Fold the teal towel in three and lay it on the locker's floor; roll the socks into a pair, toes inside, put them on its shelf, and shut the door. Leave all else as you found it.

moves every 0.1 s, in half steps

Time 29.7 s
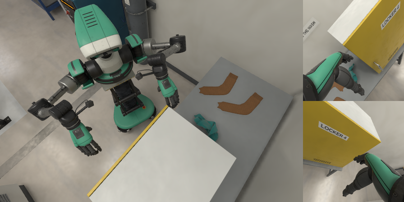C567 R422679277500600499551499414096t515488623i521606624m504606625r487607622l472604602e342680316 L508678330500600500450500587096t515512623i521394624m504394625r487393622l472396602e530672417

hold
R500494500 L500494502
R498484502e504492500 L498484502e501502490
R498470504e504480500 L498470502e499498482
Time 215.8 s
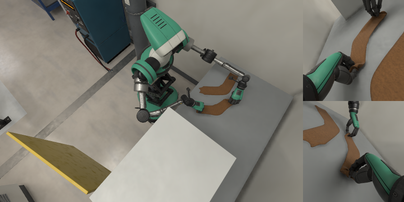C567 R583792359516599498598484489000t516544622i522555626m505553626r487547622l472549609e472757332 L653796379499600498540502592001t517454617i520439623m504436622r487433622l473430609e605747456

L498502502t500496499i500509498m500503500l500506500
L500504500t500502502i500506500m500502501r500505500l500505500
Lt499505503i500504500r500504500l500504500
Lt499506503i500502500r500504500
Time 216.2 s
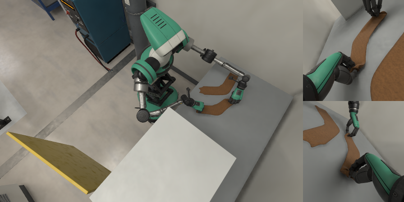C567 R583792359516599498598484489000t516544622i522555626m505553626r487547622l472549609e472756332 L653796379499600498540502592003t516458620i521440624m504439624r487440622l472439609e605746456

L500506502t499505503m500501501r500503500l500503500
Lt501493498i500506499m500503500
Lt503477489i499514495m501507497
Lt505466480i499521491m501511496r500502500l500502500
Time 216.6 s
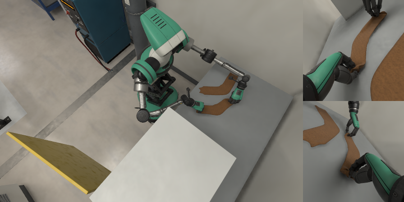C567 R583792359516599498598484489000t516544622i522555626m505553626r487547622l472549609e472757332 L653796379499600498540502592002t516459622i521443624m504441624r487443622l472441609e605747456

L500504502
hold
Lt504467480i498521491m500510496r500502500l500502500
Lt504466479i498522490m500511495r500502500
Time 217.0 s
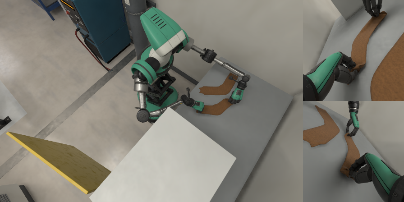C567 R583792359516599498598484489000t516544622i522555626m505553626r487547622l472549609e472757332 L653796379499600498540502592000t517458622i523443624m504443624r487445622l472444609e605747456

Lr500502500l500502500
Lt504465479i497523490m500512495r500502500l500502500
hold
hold
R502496502 L502498506498500500500t506464478i499524489m501512495r500502500l500501500
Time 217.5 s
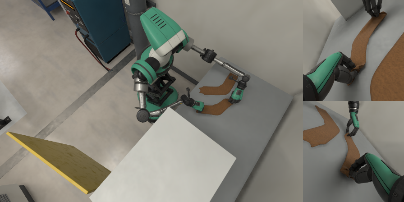C567 R583792359516599498598484489000t516544622i522555626m505553626r487547622l472549609e472757332 L653796379499600498540502592000t516458622i520443625m503444624r487448622l472446609e605747456

R504490506 L505488512494500502500
R511480513500500502500 L508472521490500505500t505463478m502512495l500501500
R516472521500498502500 L510456529486498505500t505463477i497525488l500501500
R528466530500496502500 L515450541486494505500t505462477m502513494r500501499l500501500
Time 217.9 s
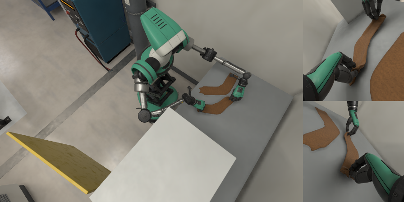C567 R585789362515599498598485490000t516544622i522555626m505553626r487547622l472549609e475756332 L654791382497600492539509592000t517458622i522443626m504444625r487449622l472447609e607748462

R541466537500494500500 L524456552488490505500
R556468544500492498500 L535464563490484505500r500501500l500501500
R564474547500490496500 L542472571494482502500
R564480553500490496500e572496520 L540478577496482502500i497526487r500501500
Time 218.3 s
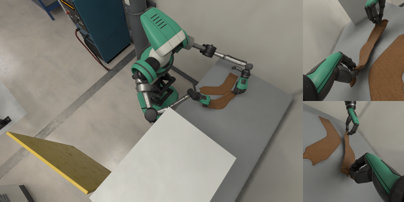C567 R595782370516599499599484495000t516544622i522555626m505553626r487547622l472549609e488757335 L661783394496599485530516594000t517458623i522443626m505444625r487450622l472448609e609750474

R559488557500490496500e568496523 L535486581498482502500
R553494562500492498500 L531494584498484500500
R547502566500492498500 L527502586500484500500
R543504565500492498500 L523506584500486500500
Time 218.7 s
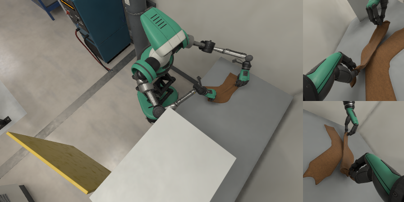C567 R606781382517599500599483501000t516544622i522555626m505553626r487547622l472549609e502757340 L667782411497599483518517597000t517458623i522443626m505444625r487451622l472448609e609752487

R537508561500494500500 L519510581500488500500
R523514556500496500500 L510516569502492500500e490502555
R506520550500496500500 L497520558502494502500e488502553
R491528543500498502500 L486526547504496500500
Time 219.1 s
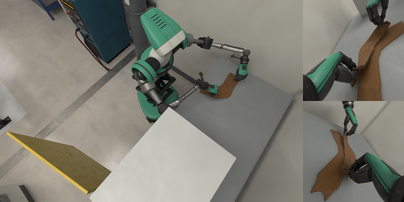C567 R612784394517599501598483505000t516544622i522555626m505553626r487547622l472549609e509758346 L670785425498599484512517598000t517458623i522443626m505444625r487451621l472448609e606753499

R483528539 L481528542504498500500
R479532538500500502500 L479530538
R481528534500500502500 L481528534502500502500
R486520527 L486522525
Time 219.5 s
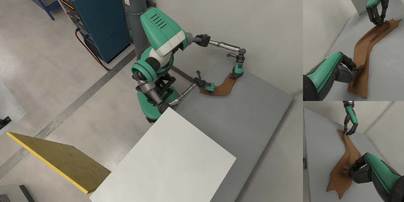C567 R608790402515599501599485505000t516544622i522555626m505553626r487547622l472549609e509762349 L666791433499599486511514598000t517458623i522443626m505444625r487451621l472448609e603754508

R489514517500500502500 L491514517502502500500
R495506506
hold
hold
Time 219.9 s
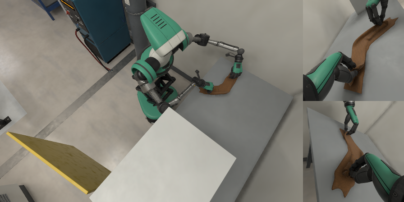C567 R607792404515599501599485505000t516544622i522555626m505553626r487547622l472549609e509763350 L665792435499599486512514598000t517458623i522443626m505444625r487451621l472448609e602755510

hold
R498500502 L502500506500494500500
R496500502 L507500509500490500500
R492502505e500496496 L513498517500484500500
R492502505t505536478i497473487 L516498519500480500500t505463478
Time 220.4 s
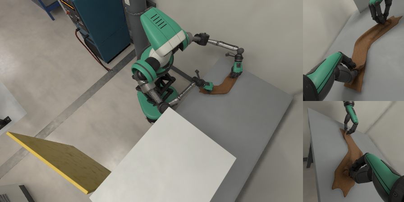C567 R606792404515599501599485505000t516544622i522555626m505553626r487547622l472549609e509763350 L666792437499599486505514599000t517458623i522443626m505444625r487451621l472448609e601754512

R492502505t503527485i497480490m500491494r500503500l500503500 L514500519500482500500t503471485i498520491m500510495r500498500l500498500
R494500502t500509497i498491496m499498498r500507500l499506500 L511498513500486500500t500490496i498508497m499504498r500494500l500494500
Rt499490502i498505499m499508500r500516501l500514500 L507498507500492500500t500509501i501495500m499494500r500489500l502492500
R498498500t498493502i498501499m499503499r500507500l501506500 Lt501506502i503499500m500498500r500493500l500494500
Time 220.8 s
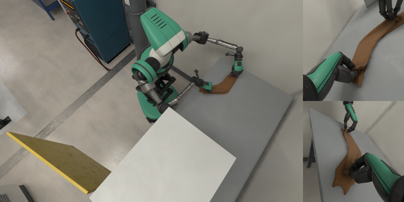C567 R605792405515599501599485505000t516543623i521557626m504556626r487555622l472556609e509763349 L669792440500599486495514599002t515460623i519443625m504442625r487445621l472443609e600753515

Rt499486501i499506499m500507499r500508499l500508500 Lt500512502i503493500m500493500r500491500l500492500
Rt500487501i500509500m500509500r500508499l500508500 L500498500t500511501i501492500m500492500r500491500l500491500
R500498500t500491500l500508500 Lt500508500m500493500l500492500
Rl500506500 Lt500503499m500497500l500495500
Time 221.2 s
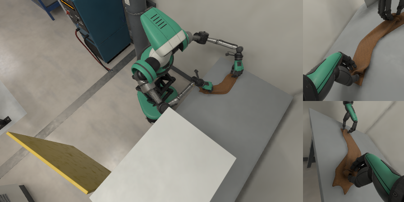C567 R605792405515599501599485505023t515528624i521565625m504566625r487566621l472566609e509763349 L669792440501599486495514599024t515473625i521434625m504434625r487434621l473433609e600753515

Rm500501500
R500498500t500498500i500502500m500502500r500502500l500503500 L500498500t500501500i500499500m500499500r500498500l500498500
R500490500t500497500i500503500m500503500r500503500l500504500 L500490500t500503500i500497500m500497500r500497500l500497500
R498478500 L498478500l500497500
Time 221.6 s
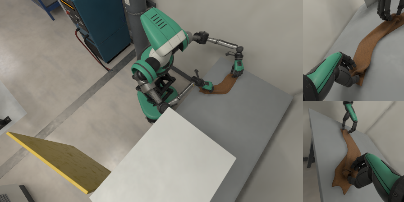C567 R605791405515599501599485505029t515525624i521569625m504569625r487569622l472571609e509763349 L669791440501599486495514599029t515475624i521431625m504431625r487431621l472429609e600753515

R494464498i500502500 L494462496t500505500i500495500m500495500r500495500l500495500
R485452493500500496500 L487448493502502500500t500503500i500498500m500498500r500498500l500497500
R468442480499498492500 L474436482504508500500t500507500i500494500m500493500r500494500l500493500
R448436472501498488500 L458430473506514500500t500502500i500498500m500498500r500498500l500498500
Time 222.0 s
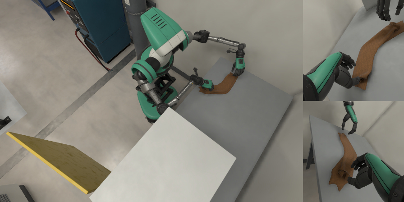C567 R601781402518598501598482506031t515524624i521570625m504570625r487570622l472572609e507761346 L665780438500599488499512599040t515480624i521426625m504426625r487425621l472423609e601750515

R433436461503498484500 L443428464508518499500t500506500i500494500m500494500r500494500l500494500
R428440458503498482500e418486448 L437430461510522501500t500502500i500498500m500498500r500498500l500498500
R436454455501496484500 L437444461510528501500t500505500i500495500m500495500r500495500l500496500
R448466454501494488500 L441460465506532500500t500502500i500498500m500498500r500498500l500499500
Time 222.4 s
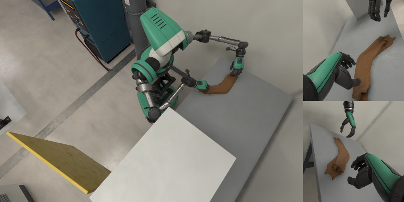C567 R589771395529596502595471507031t515524624i521570625m504570625r487570622l472572609e492758337 L654769431500600494512506599046t515484624i521423626m504422625r487422621l472420609e604748512

R462480455502494494500 L447480470504536500500t500504500i500496500m500497500r500496500l500497500
R472488454502494496500 L450490472502538500500t500502500i500498500r500498500
R476494454502494496500 L450496474502540500500t500503500i500497500m500497500r500497500l500497500
R476494452500494496500 L450496474500540500500
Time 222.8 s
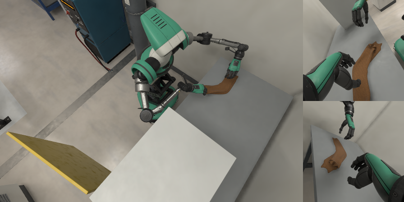C567 R582768385534594504593466511031t515524624i521570625m504570625r487570622l472572609e478755332 L642766425499600497541503591054t515488624i521418626m504418625r487418621l472416609e606749507

R476494454500494496500 L450496474500540500500t500503500i500497500m500497500r500497500l500497500e510500471
R476494456502494496500 L450498476502540500500
R478494454502494496500 L450496476502540500500t500503500i500497500m500498500r500497500
R478492454502494496500 L450496474502540500500m500498500l500498500
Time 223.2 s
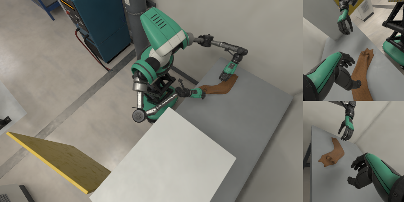C567 R578766377536593506592464515031t515524624i521570625m504570625r487570622l472572609e466751330 L633765421499600498562502578059t515490624i521416626m504416625r487415621l472413609e607749501

R476492452502494496500 L450496474502540500500t500503500i500498500m500497500r500498500l500498500
R476494454502494496500 L450496474502540500500i500498500l500498500
R476494454500494496500 L448496474502540500500t500503500i500498500m500498500r500498500l500498500e510490469
R476494454500494496500 L450496474500538500500i500498500m500498500r500498500l501499500e512478475
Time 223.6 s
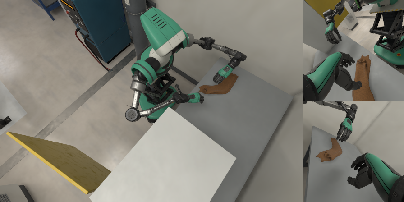C567 R573765366539592508590460519031t515524624i521570625m504570625r487570622l472572609e455745329 L622765415500600499584501554065t515493624i521413626m504413625r487413621l472410609e609749493

R478494456502496496500 L452496478500536500500l501499500e512474479
R481494459502496496500 L456496479500534500500e510478475
R483496469 L467496483502528500500e506482477
R488496479500496498500 L477496488500518500500e505488484
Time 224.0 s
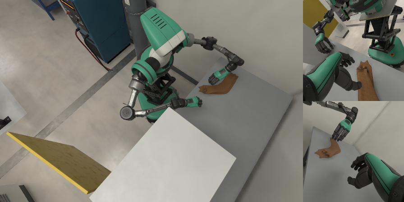C567 R569764359541591510588458521031t515524624i521570625m504570625r487570622l472572609e447740330 L614764411500600500594500535067t515494624i521412626m504412625r487412621l473411609e611745489

R495498490 L488498495500508500500e502494494
hold
hold
R500500500
L500500500500502500500t500502500i500498500m500498500r500498500l499497499
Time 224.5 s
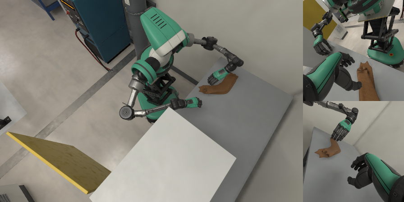C567 R569764358541591510588458522031t515524624i521570625m504570625r487570622l472572609e446739330 L613764411500600500594500533067t515494624i521412626m504412625r487412621l473411609e611744488

L494508498500506500500
L486518497500510500500t500502500i500498500r500497500
L473532494500518498500t500502500i500498500m500498500l500498499
L463544491500526498500t500502500l500498499
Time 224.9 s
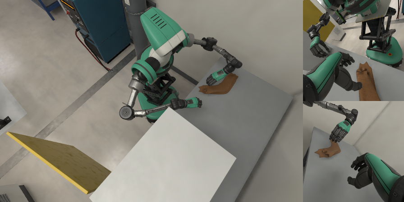C567 R569764358541591510588458522031t515524624i521570625m504570625r487570622l472572609e446739330 L610767410501600500597500526072t515496624i521410626m504410625r487409622l472409608e611746487

L457554487500530498500e499508488
L457558487500530498500e501504488
L465558491500526498500e497508488
L473558494500520498500
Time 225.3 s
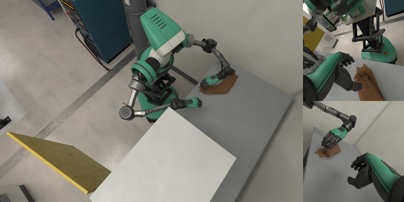C567 R569764358541591510588458522031t515524624i521570625m504570625r487570622l472572609e446739330 L602779408502600500600498506074t515498624i521409626m503409625r487408622l473410609e610748484

L486554497
L494554500500504500500
L500548500
L500544500
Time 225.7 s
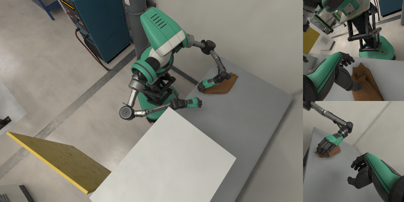C567 R569764358541591510588458522031t515524624i521570625m504570625r487570622l472572609e446739330 L600790407502600500600498501074t515498624i521409626m503409625r487408622l473410609e609752484

L500532500
L498520500
L500510502
hold
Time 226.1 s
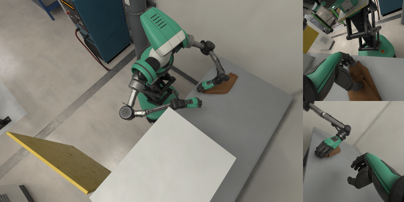C567 R569764358541591510588458522031t515524624i521570625m504570625r487570622l472572609e446739330 L600795407502600500600498501074t515498624i521409626m503409625r487408622l473410609e608753484

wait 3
L500500500
L500502500
L500504500
L498504500
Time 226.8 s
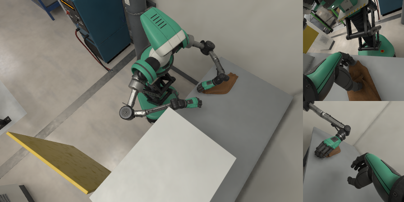C567 R569764358541591510588458522031t515524624i521570625m504570625r487570622l472572609e446739330 L601796407503600500600497501074t515498624i521409626m503409625r487408622l473410609e608753484

L498504500
L500504500
Lm501499500
Lt500501500
hold
Lt500501500
Lt500497500i500502500m500503500r501503500l499502500
Lt500491500i500508500m500509500r501509500l499508500
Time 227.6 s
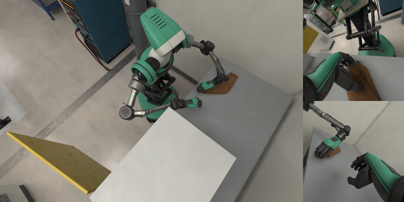C567 R569764358541591510588458522031t515524624i521570625m504570625r487570622l472572609e446739330 L600796407503600500600497501074t515498624i521409626m504408625r487409621l473411609e608754484

Lt500487500i500511500m500512500r500512500l499510500
Lt500487500i500511500m500512500r500512500l500508499
Lt500488500i500512500m500511500r500506500l500502499
Lt500490500i500505500m500505500r500505500l500503500
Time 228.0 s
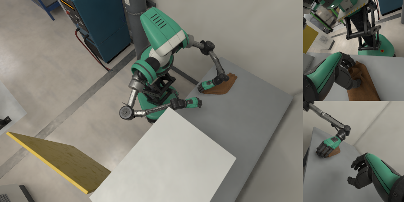C567 R569764358541591510588458522031t515524624i521570625m504570625r487570622l472572609e446739330 L601796407503600500600497501046t514486624i521424626m504425625r488423622l472421609e608754484

Lt501496500i500505500m500504500r500504500l500503500
Lt501496500
Lt501496500
Li499503500r500503500l500503500
Lt501485497i499508498m500504499r500506500l500506500
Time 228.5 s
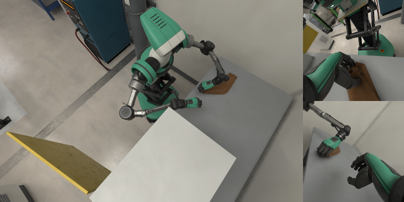C567 R569764358541591510588458522031t515524624i521570625m504570625r487570622l472572609e446739330 L601796407503600500600497501041t515484624i521428626m504427625r488427622l472425609e608754484

L498502500t501498500i500501500m499500500r499500500l501500500
Lt501490499i500505499m500503500r500503500l500503500
Lt500502501i500500501m500501501
Lt500498501i500504501m500504501r500505500l500505500
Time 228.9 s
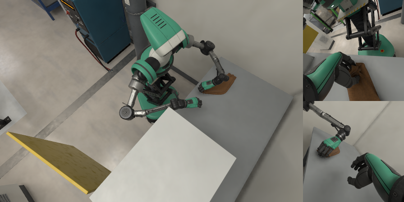C567 R569764358541591510588458522031t515524624i521570625m504570625r487570622l472572609e446739330 L600796407503600500600497501030t515476624i521433625m504429625r487430622l473428609e608754484

Lt500497500i500503500m500505500r500505500l500505500
Li500506500m500505500r500505500l500505500
Lt500496500i500506500m500506500r500505500l500505500
Lt500496500i500505500m500505500r500505500l500505500
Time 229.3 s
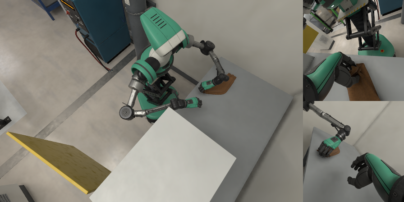C567 R569764358541591510588458522031t515524624i521570625m504570625r487570622l472572609e446739330 L600796407503600500600497501023t515475624i521438626m504436626r487437622l472435609e608754484

Li500506500m500506500r500505500l500505500
Lt500495500i500506500m500506500r500505500l500505500
Lt500495500i500506500m500506500r500505500l500505500
Lt500494500i500507500m500506500r500505500l500505500
